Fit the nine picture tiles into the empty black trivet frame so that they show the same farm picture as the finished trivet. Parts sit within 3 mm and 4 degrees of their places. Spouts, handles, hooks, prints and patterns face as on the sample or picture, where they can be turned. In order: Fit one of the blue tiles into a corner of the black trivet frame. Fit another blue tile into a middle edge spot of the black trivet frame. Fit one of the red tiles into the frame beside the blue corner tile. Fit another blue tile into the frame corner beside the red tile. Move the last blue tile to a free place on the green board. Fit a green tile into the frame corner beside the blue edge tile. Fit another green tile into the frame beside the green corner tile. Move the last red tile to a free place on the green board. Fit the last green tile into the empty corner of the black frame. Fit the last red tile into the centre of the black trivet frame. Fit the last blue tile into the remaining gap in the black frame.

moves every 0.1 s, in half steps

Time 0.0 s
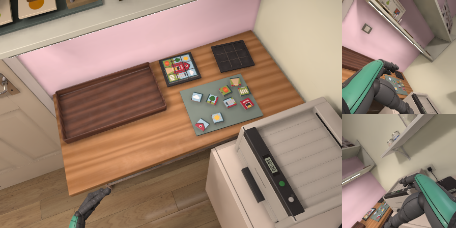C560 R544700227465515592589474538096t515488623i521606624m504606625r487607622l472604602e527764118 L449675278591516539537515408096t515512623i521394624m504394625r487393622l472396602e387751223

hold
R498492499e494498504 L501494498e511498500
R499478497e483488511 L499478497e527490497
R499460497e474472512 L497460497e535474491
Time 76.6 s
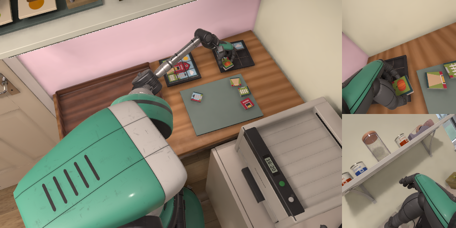C560 R590678265555515582582474449096t515488623i521606624m504606625r487607622l472604602e488743228 L545759467511597479412499452028t515483624i515426625m506455563r490457555l478458551e458715409

L503512529502536501500
L502510524502532501500
L501508520501526498500
L500508513501516498500
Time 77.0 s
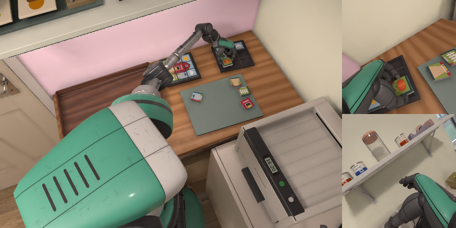C560 R590678265555515582582474449096t515488623i521606624m504606625r487607622l472604602e488743228 L546761472506597478404500472028t515483624i515426625m506455563r490457555l478458551e470709413

L500506506500508500500
hold
hold
L500498500502500501500
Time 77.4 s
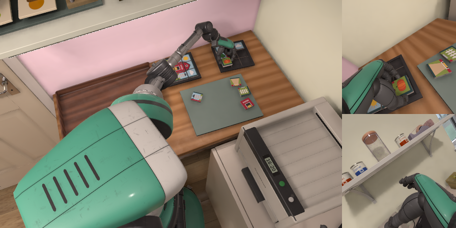C560 R590678265555515582582474449096t515488623i521606624m504606625r487607622l472604602e488743228 L546762473505597477402500478028t515483624i515426625m506455563r490457555l478458551e473707413

hold
hold
L501504498497500508500
L503508499495502515500
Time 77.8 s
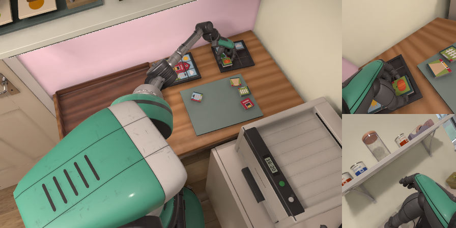C560 R590678265555515582582474449096t515488623i521606624m504606625r487607622l472604602e488743228 L546763473503597477402498478028t515483624i515426625m506455563r490457555l478458551e474706413

L503510499495502513500
L500512500499500508500
L498514499
L500512500499500502500
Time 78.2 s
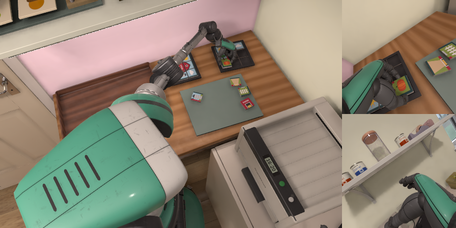C560 R590678265555515582582474449096t515488623i521606624m504606625r487607622l472604602e488743228 L546765473496597476403491479028t515483624i515426625m506455563r490457555l478458551e479704414

L500508500
L500504500
L500502500
hold
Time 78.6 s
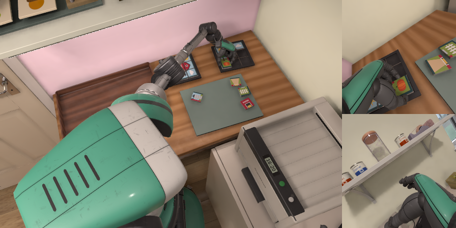C560 R590678265555515582582474449096t515488623i521606624m504606625r487607622l472604602e488743228 L546766473496597475403490479028t515483624i515426625m506455563r490457555l478458551e481703414

hold
Lt500493499i501507499
L500498500t500501500i500501500
Li500499500
hold
L500494500t500501500i500499500
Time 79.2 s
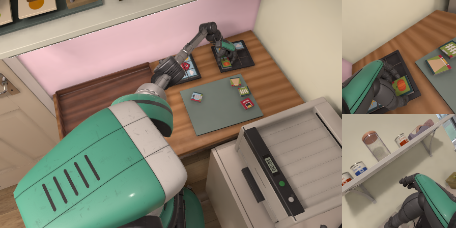C560 R590678265555515582582474449096t515488623i521606624m504606625r487607622l472604602e488743228 L546766473496597475403490479031t515485624i514424625m506455563r490457555l478458551e480703414

L500486500i500499500
L501476498t500507500i500492500m500501503r500501502l500501501
L500470494i500491500m500501506r500501503l501503503
L506470483495502496500r500502507l500501504
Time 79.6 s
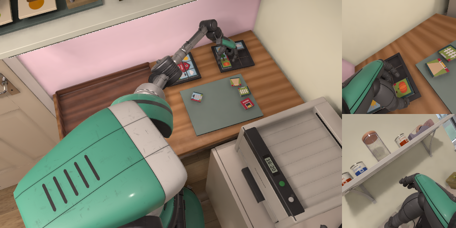C560 R590678265555515582582474449096t515488623i521606624m504606625r487607622l472604602e488743228 L546761472496597475403490479040t514491625i514416625m506456567r490459558l478460553e478704414

L512476466490506492500t500501500m500500506r500500505l501502504
L522490440485510488500m500500505r500501503l501501506
L528502423481510487500m500501505r500500502
L528510421479510488500r500500502
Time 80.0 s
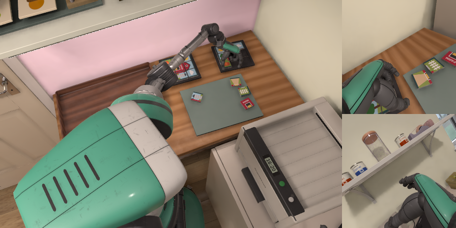C560 R590678265555515582582474449096t515488623i521606624m504606625r487607622l472604602e488743228 L551760459501593464401496486040t515491625i514415625m506456573r490460563l479461559e473709412

L525512430481508489500r500500502
L517512453486506491500r500500502
L509510476r500500502
L503504492496502499500r500500502
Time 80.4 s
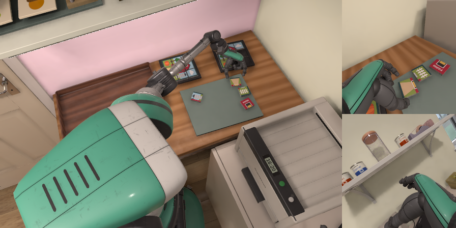C560 R590678265555515582582474449096t515488623i521606624m504606625r487607622l472604602e488743228 L554762450505590457401500490040t515491625i514415625m506457574r490459565l479461559e473714409

L501500498
hold
hold
L500502494e493500502
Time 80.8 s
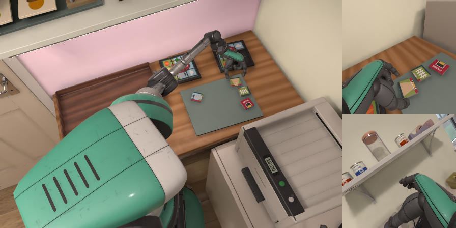C560 R590678265555515582582474449096t515488623i521606624m504606625r487607622l472604602e488743228 L554762450504590456400500490040t515491625i514415625m506457574r490460566l479461559e473714409

L502506488e489504500
L502512484499500502500
L504516484
L502520488
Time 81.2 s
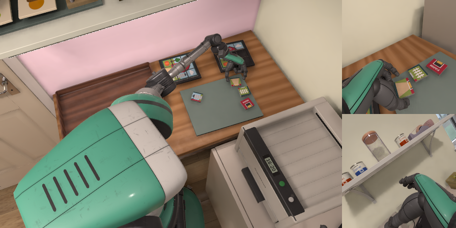C560 R590678265555515582582474449096t515488623i521606624m504606625r487607622l472604602e489743228 L555765446504590456400499490040t515491625i514415625m506457574r490460566l479461559e471715409

L502518494t501498500i501503500
L501514498t501496500i501505500
L500508500i500505500
Lt500496500i500505500
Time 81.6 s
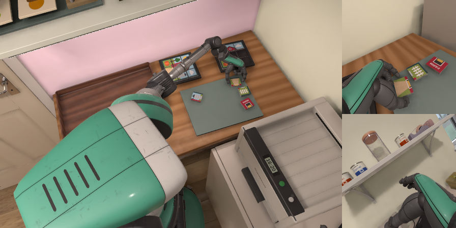C560 R590678265555515582582474449096t515488623i521606624m504606625r487607622l472604602e489743228 L555767446504590456400499490034t515488625i515420625m506457574r490460566l479461559e472716408

Lt500497500i500505500
L500500500t500497500i500505500
Lt500496500i500505500
Lt500496500i500505500
Lt500498500i500502500
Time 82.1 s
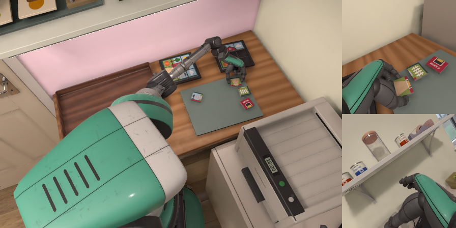C560 R590678265555515582582474449096t515488623i521606624m504606625r487607622l472604602e489743228 L555767446504590456400499490029t515485625i515425626m506457574r490460566l479461559e472716408

Lt501493499i501506499m500500499r500500498l500500499
Lt500488498i501511498m500500497r500500497l500500497
Lt500487498i501512498l501500497
L500494500t500486498i501514497m500500497r500500497
L500486500t501487498m500500497r500500497l501499497
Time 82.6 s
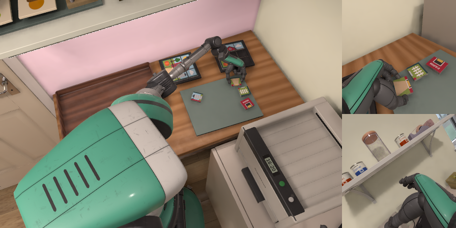C560 R590678265555515582582474449096t515488623i521606624m504606625r487607622l472604602e489743228 L555767446504590456400499490027t515484624i515426625m507457571r490460563l479461557e472716408

L500478500m500500497
L499474497m500500497r500500497
L496472492500496500500t501486498m500500497r500499497l500500498
L493476489500488500500
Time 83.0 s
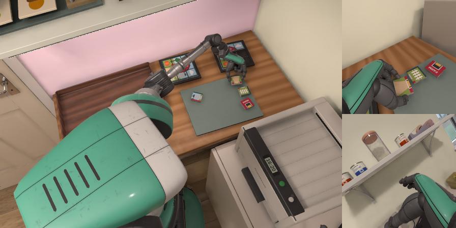C560 R590678265555515582582474449096t515488623i521606624m504606625r487607622l472604602e489743228 L555762445505590456401499488027t515484624i515426625m507457566r490459559l479460553e469716408

L490484481500478500500m500500497r500499497l500499498
L486492474498472499500
L482498468498466499500
L481500465500464500500m500499499r499499499l500499499
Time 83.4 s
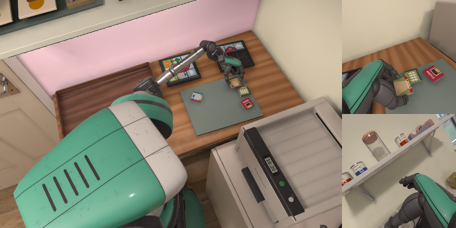C560 R590678265555515582582474449096t515488623i521606624m504606625r487607622l472604602e489743228 L552760440514590458406499466027t515484624i515426625m507457564r490459557l479459552e457722404

L481500465500462500500
L481498464498462499500
L481500464498462499500
L481500464500464500500
